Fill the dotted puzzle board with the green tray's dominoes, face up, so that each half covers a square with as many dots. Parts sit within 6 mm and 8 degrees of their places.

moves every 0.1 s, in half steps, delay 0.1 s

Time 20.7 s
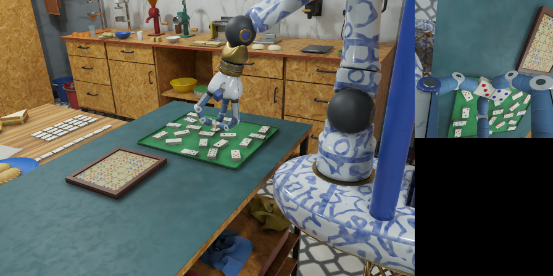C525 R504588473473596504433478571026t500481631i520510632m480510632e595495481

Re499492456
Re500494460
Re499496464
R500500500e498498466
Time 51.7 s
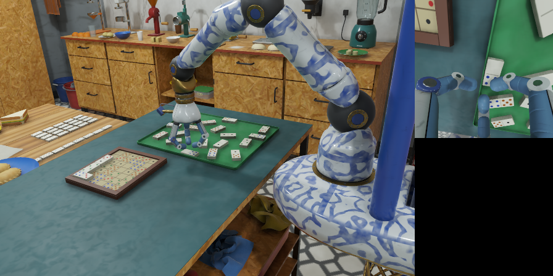C525 R482620508501600492578504562022t500480632i517510632m484509632e533514469

R502500501
R500500500t500499500i501500500m499500500
R506502502501506498500t500493500i506503500m494503500
R513506506499516497500
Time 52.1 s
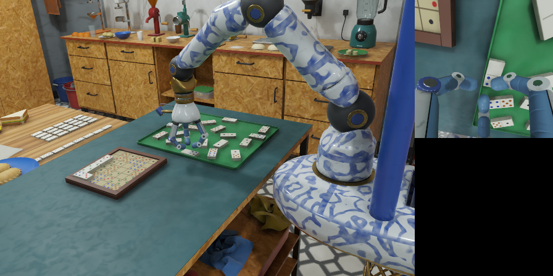C525 R482620508501600492578504563023t500480633i517510633m483510633e534513469

R518510508499522496500i505503500
R518510508499522496500t500498500
R513506504501514498500
hold
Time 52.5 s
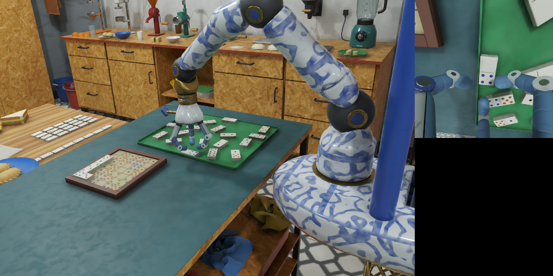C525 R485622509503600492586502550037t500473633i523513633m477513633e533514470

hold
hold
R500508500500504500500
R500518500500508500500
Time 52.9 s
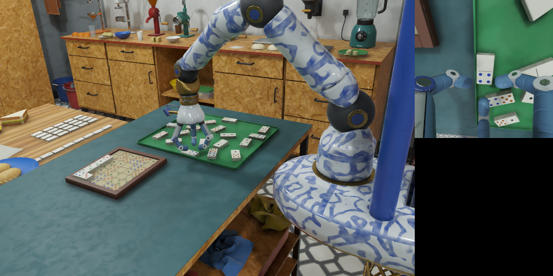C525 R486622510502600492587502549037t500473633i523513633m477513633e533514469

R500522500
R500518500t500504500i497499500m503498500
R500512500t500506500i495498500m505497500
R500508500t500506500i495497500
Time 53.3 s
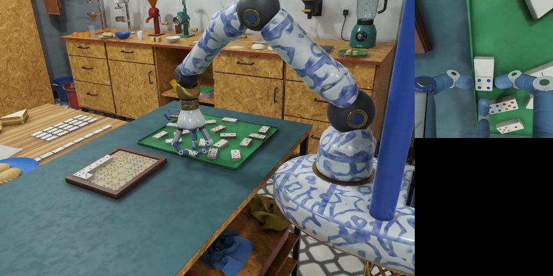C525 R486627510502600492589502546032t500476633i521513633m479512633e531516470

Rt500500499i499499499m501499499
Rt500501499i497497498m503498498
Rt500502499i496496497m504498497
Rt500503499
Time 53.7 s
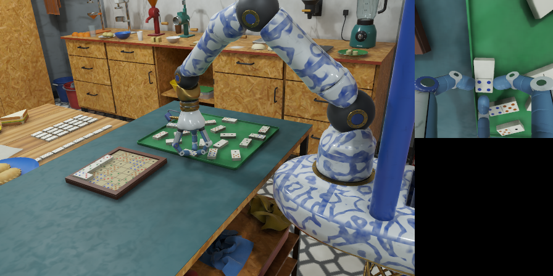C525 R486627510502600492589502546027t500477632i520512633m483509631e531516470

Ri496497498m502499499
Rt500501500i497497499m499500501
Ri497497498
hold
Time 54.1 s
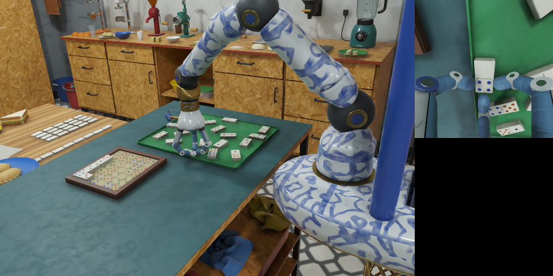C525 R486627510502600492589502546026t500478632i520512633m484509631e531516470

hold
R501500503
R503500503
R503496503
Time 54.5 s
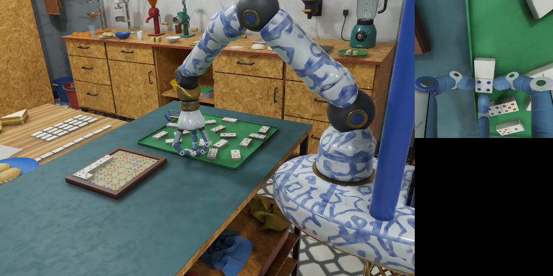C525 R486627510502600492589502546027t500477632i519512633m484509631e531516470

R499488502
R496476499500496500500t500503499i497498499m501500500
R489466494501486503500
R476470488501468504500t500501501i500500502m499501501
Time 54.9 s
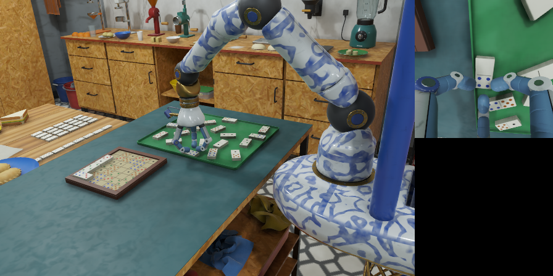C525 R485623510502600492586502550022t500480632i516510631m484509631e533514470

R478484489501472504500t500500501i501501502
R489496494499488502500i501500501
hold
hold
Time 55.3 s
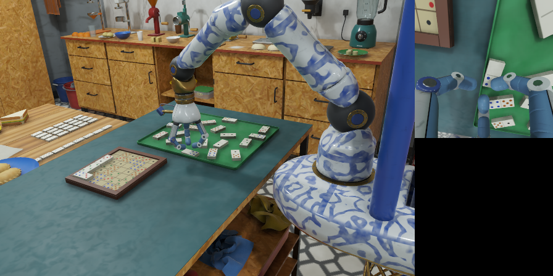C525 R482620508501600492579504561023t500480633i517510633m483510632e534513469

R508504502501512498500t500499500i501501500m499501500
R515506507499524496500t500494500i506504500m494504500
R517508507499528496500t500493500
R515508507499526496500t500495500
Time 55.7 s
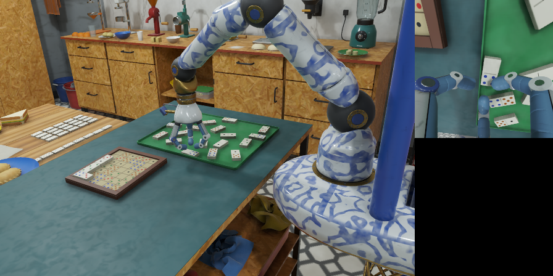C525 R484622509502600492587502549033t500475633i521512632m479512632e533514469

R510504503501516496500
hold
R502500501500500500500
hold
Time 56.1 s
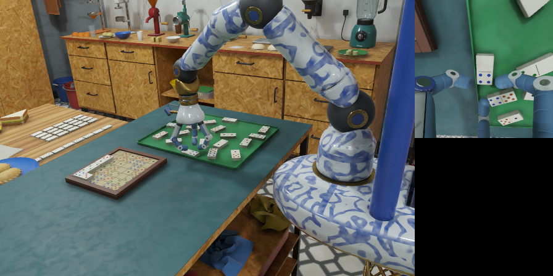C525 R486622510503600492590501543037t500473633i523514633m477513632e533514469

hold
R500508500500502500500
R500516500501502503500
R500520500
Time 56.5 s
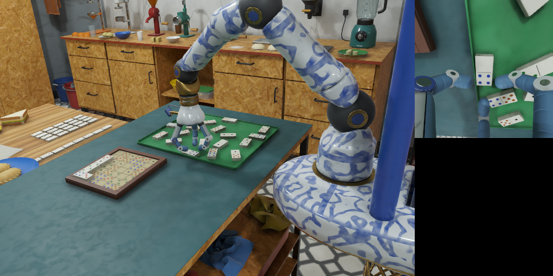C525 R486624510502600492591501542037t500473633i523514633m477514632e532514469

R503518499t500504500i498498500m502499500
R503514499t500506500i496497500m504497500
R500508500t500506500
Ri496498500m504497500
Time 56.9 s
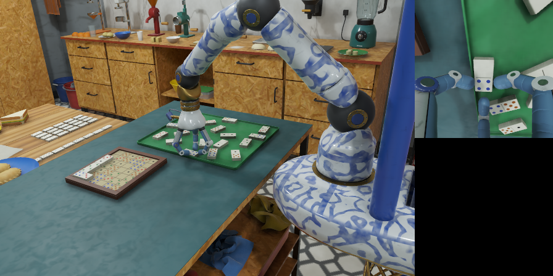C525 R486627510502600492591502542031t500477633i521512633m479512632e532515470

R500502500t500499499i498498498m501499499
Rt500501498i495496496m503499497
Rm502499498
Rt500503499i495496498m503499499
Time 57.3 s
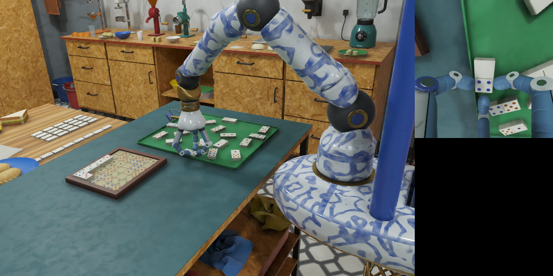C525 R486627510502600492591502542028t500477632i520512632m483510630e531516470

Rt500502500i497497499m500500501
Ri498497499
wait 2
R501500503i498496498
R503498503
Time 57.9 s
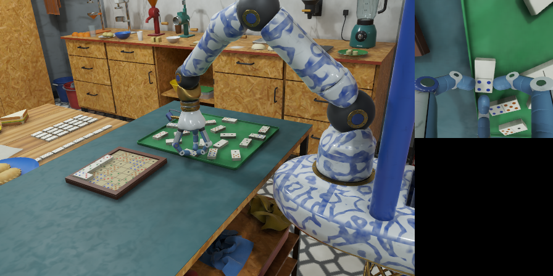C525 R486627510502600492591502542027t500478632i520512633m483510631e531515470

R503494503
R499488502
R496474499500496500500t500502500i497500500m501500500
R491464495499486502500t500501501i499501502m500500502
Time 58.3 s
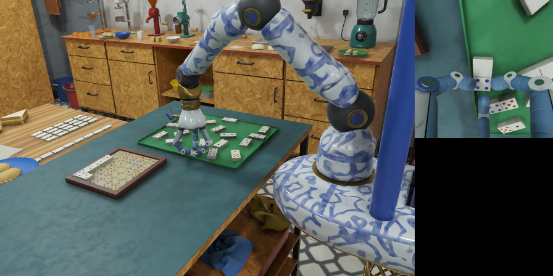C525 R486626510502600492591502542024t500479632i518509631m483510631e532515470

R484470491499478504500t500501500i499501500m501499500
R487486494499484502500t500500501i501501501m499500501
R494498498
hold
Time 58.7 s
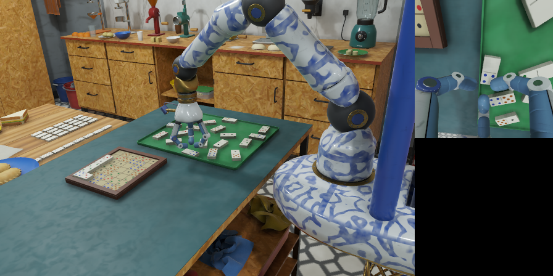C525 R484620509501600492585503552023t500480632i517510632m483509632e534513469

Rt500499500i501501500m499501500
R505504504506512500500t500493500i506503500m494504500
R511510506515528500500i506503500
R511512506514526502500
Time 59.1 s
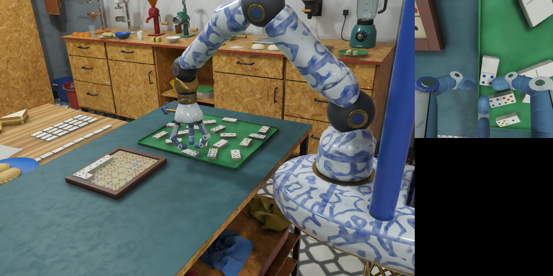C525 R484621510501600495588502547030t500476633i520512632m480512632e534513469

R506512502
R501514503
R500516500
R500514500
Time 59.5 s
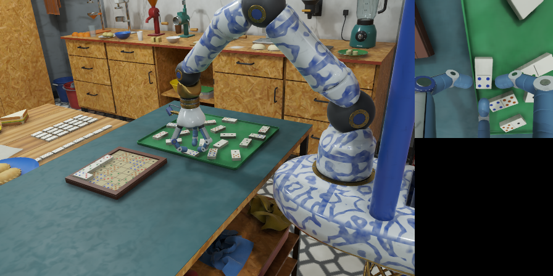C525 R485624510499600500592501540038t500473633i523513633m477514632e534513466

R500512500
R500510500
R500508500
R501504503
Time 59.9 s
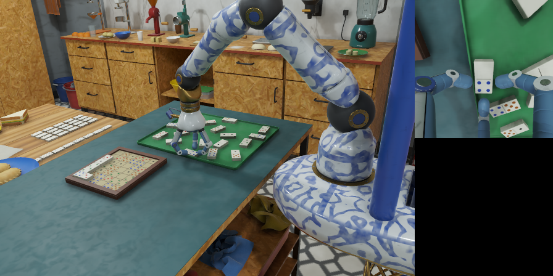C525 R485627510499600500592501540038t500473633i523513633m477514632e532514466

R505502506
R508500509
R511500512
R508500513
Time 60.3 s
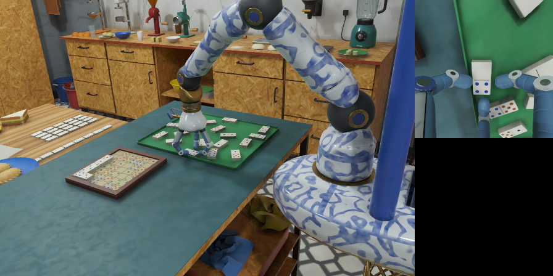C525 R486627512499600500592501540038t500473633i523513633m477514632e532514467

R507500511
R505500506
hold
hold
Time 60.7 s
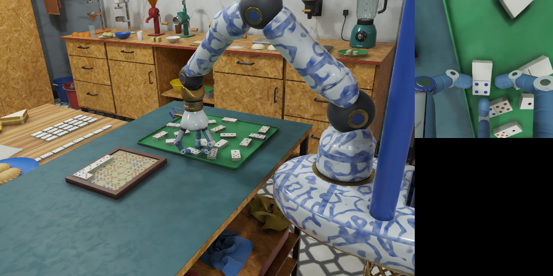C525 R487627513499600500592501540038t500473633i523513633m477514632e533514468

R502500494501506498500
R504500489501510498500
hold
R501500498
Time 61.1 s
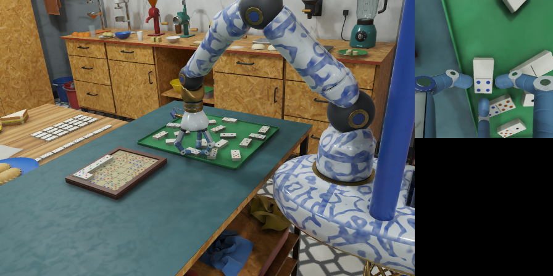C525 R488627512500600500593500536038t500473633i523513633m477514632e533514467

hold
R500502500t500506500i496498500m504497500
hold
Rt500506500i496498500
Rt500499500i499500500m501500500
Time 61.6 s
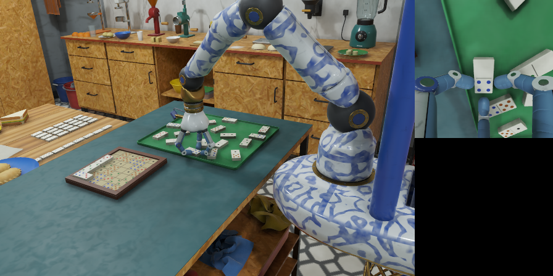C525 R488628512500600500593500536031t500477633i521512633m479512632e532514467

Rt500501498i497497497m503499498
Rt500502498i495496497m504498498
Rt500503498
R500500500t500504498
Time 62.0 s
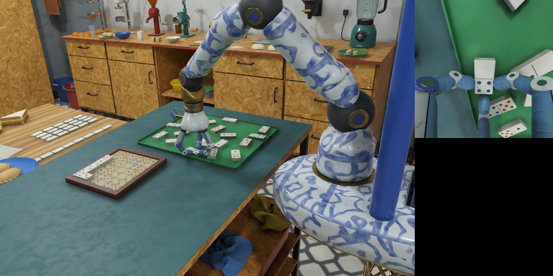C525 R488628512500600500593500536028t500477633i520512632m482510631e533514467

hold
hold
R500500500
hold
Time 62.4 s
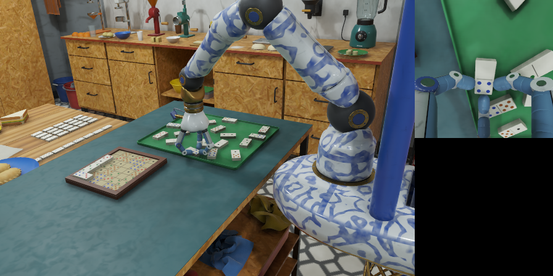C525 R488628512500600500593500536026t500477632i519513632m484509631e532514467

hold
R500494500
R500488500
R496474499499496502500
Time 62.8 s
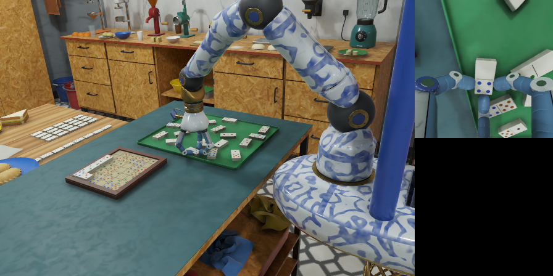C525 R488628512500600500593500536026t500477632i519513632m484509631e533514467

R489462494499486502500i497494498
R475464486497464501500
R457476476497442503500
R438482470496420507500
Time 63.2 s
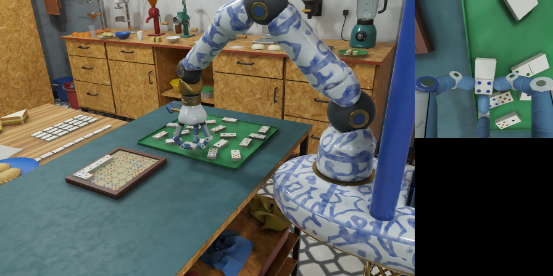C525 R484620510499600499585501552027t500477633i519513633m484509631e535512467

R428482463495402509500
R423486459496394511500
R421490458498392514500
R420494460499392516500
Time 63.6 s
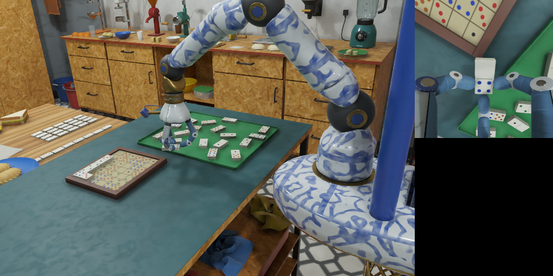C525 R471618502496600495539506592027t500477633i520512633m484509631e534514470

R420494460501394517500
R420494460503394518500
R418494460502392520500
R421496458504392520500
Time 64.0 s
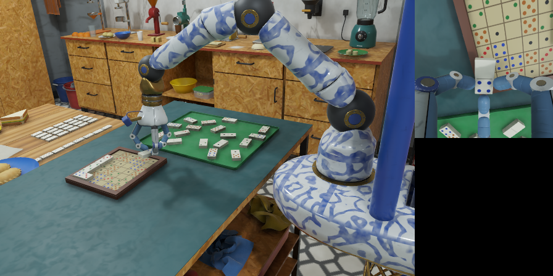C525 R451616492490599490451504587027t500477633i520512633m484509631e527521476

R420496460505394523500
R421496458507394523500
R420498460509394526500
R420502460509396526500
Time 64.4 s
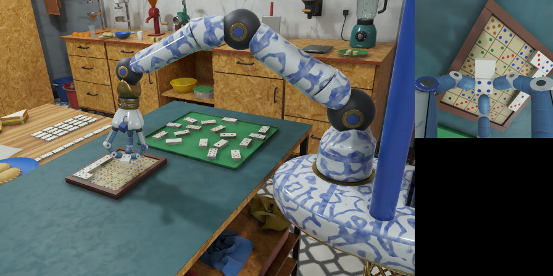C525 R434615483485598484404490526027t500477633i520512633m484509631e519532479

R424506461511402526500
R436510465509416524500
R448510473509432519500
R467512485506458514500
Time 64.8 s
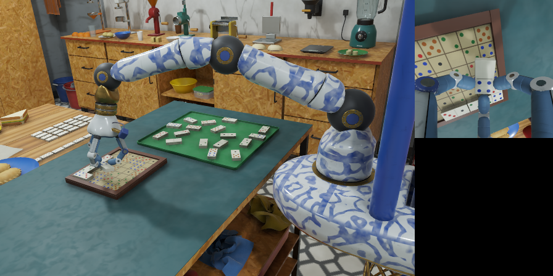C525 R420616476481596480409475466027t500477633i520512633m484509631e512545480

R484514491501480509500
R495508496501492504500
hold
hold
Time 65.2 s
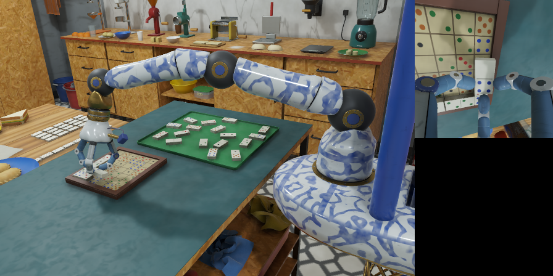C525 R416619473479595478421471447027t500477633i520512633m484509631e509552479

hold
R499506502496504499500
R497516501494508498500
R497522501
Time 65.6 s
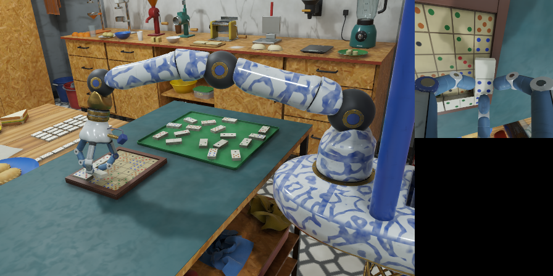C525 R415619473479595478420470448027t500477633i520512633m484509631e509553479

R498522499
R497516501
Rt500502499i498495498
R497500501t500501500i499498499
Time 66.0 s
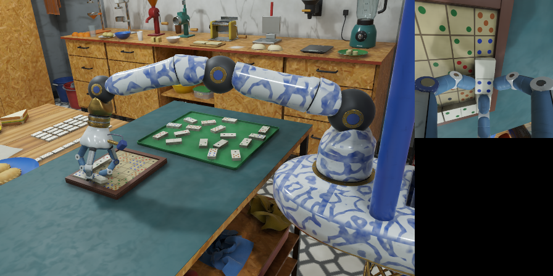C525 R415624473479595477419470450027t500477633i520512633m484509631e508555479

Rt500499500i500501500
Rt500499500i501501500m499501500
Rt500498500i502502500m498501500
Rt500496500i504502500m494503501
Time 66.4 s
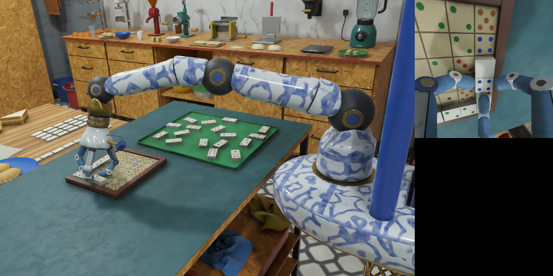C525 R414624474479595477419470450027t500477633i520513633m484509631e508556479

Ri503501500m494503502
hold
Rm497502501
hold
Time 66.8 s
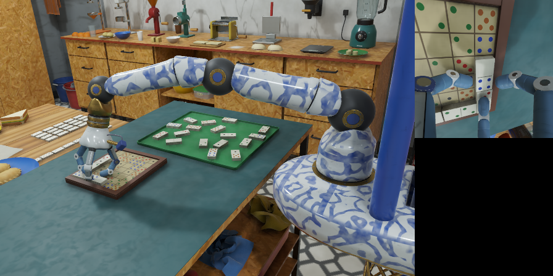C525 R414624474479595477419470450036t500473633i523514633m479512632e508556479

hold
hold
R500494500
R502484501
R508472502499504497500
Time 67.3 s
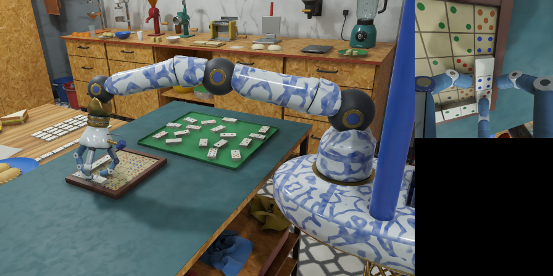C525 R414623474479595477419470450038t500472633i523514633m477513632e508556479

R517464505499512496500
R539470515497530491500
R567482525495550484500
R595490536495570477500
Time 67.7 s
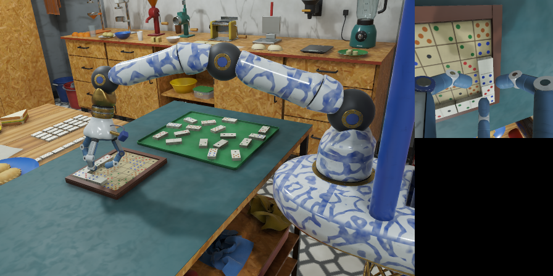C525 R420617476480596478410473465038t500472633i523514633m477513632e512547480

R615496540495584475500e564392491
R625500543496592474500
R625502543496594474500
R624504545497594476500
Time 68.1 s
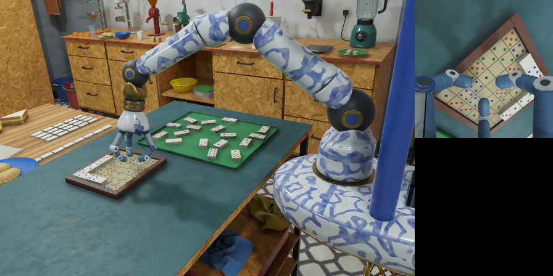C525 R445617485485598485404489526038t500472633i523514633m477513632e525524480

R626504546499594477500
R627504544501596477500
R625506543502596480500
R622508545503594482500
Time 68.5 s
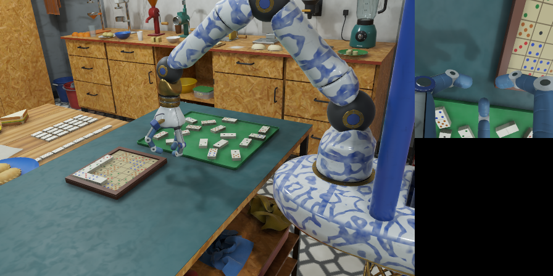C525 R471618495492599492443502582038t500472633i523514633m477513632e538511475

R618510544505590485500
R602514536506578487500
R580516527506562489500
R549516518504540493500
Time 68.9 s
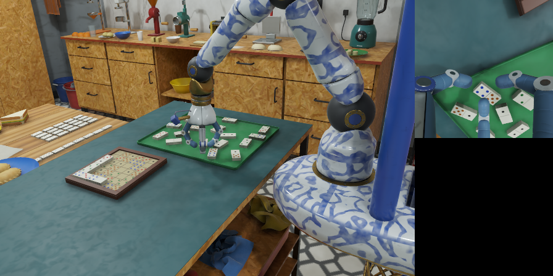C525 R495620504497600498502502600038t500472633i523514633m477513632e547504472

R524514510504520495500
hold
hold
R499500502
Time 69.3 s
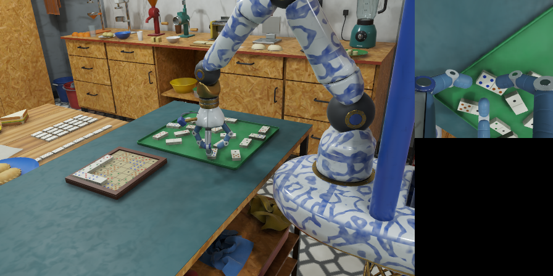C525 R500623506500600500516500599038t500472633i523514633m477513632e548504471

R499500502500500500500
R500502500
R500510500
R500518500
R500522500
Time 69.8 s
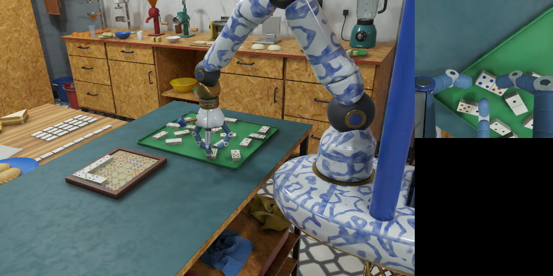C525 R500624506500600500516500599038t500472633i523514633m477513632e547504471

R500518500t500504500i497498500m502499500
R500512500t500506500i496497500m504498500
R500508500t500506500i496497500
Ri496497500m504497500
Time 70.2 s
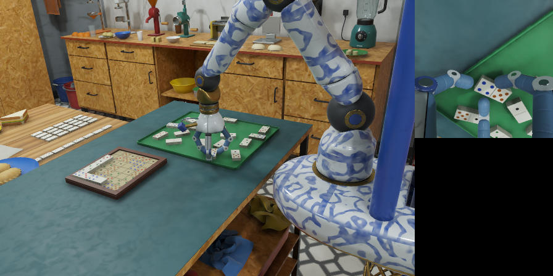C525 R500627506500600500516500599033t500476633i521513633m478513632e545506472

Rt500499499i498499499m501499499
Rt500500498i495498497m504498497
Rt500501498
Rt500503499i494498497m506498498
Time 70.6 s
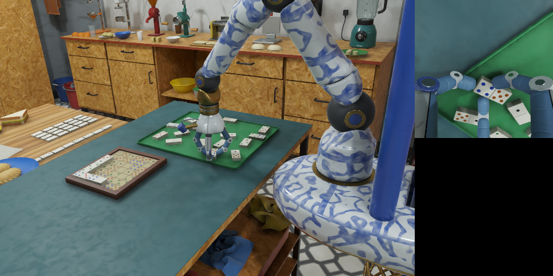C525 R500628506500600500516500599029t500478632i520510633m480511632e544506472

Rt500502500i494498497m506498498
R500500500
hold
hold
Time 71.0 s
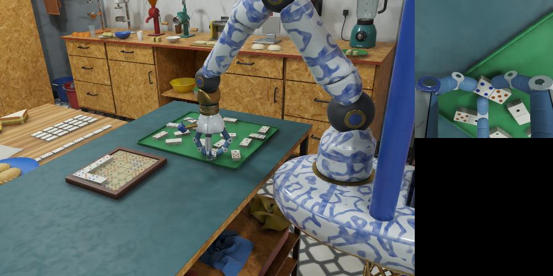C525 R500628506500600500516500599026t500480631i520509633m480510633e544506472

R500496500
R500488500500498500500
R494470498500496500500
R485458495500494500500
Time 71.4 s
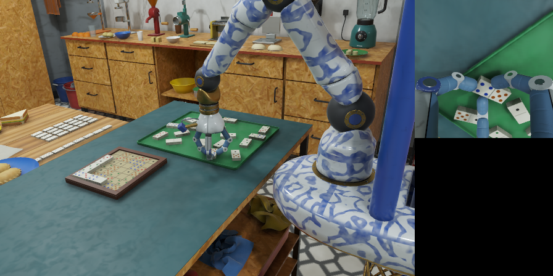C525 R500627506500600500515500599026t500480631i520509633m480509633e545506472

R462460486499484502500
R437472480497472503500
R410480472496462505500
R393484466496456507500
